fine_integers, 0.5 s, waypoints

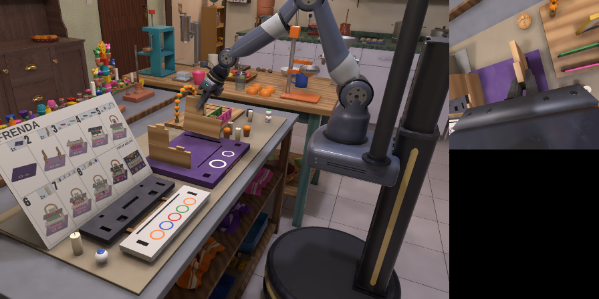R 608 144 167, 46 14 -88, 4 -99 -14, 10. Base. Camera -22 1249 595, 38 -82 -44, -90 -44 4
60787,14444,16739,-29111,-67,-7152,973,0,0,0

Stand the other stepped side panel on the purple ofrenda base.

60779,14433,16543,-29063,-64,-7245,0,-13,-10,3
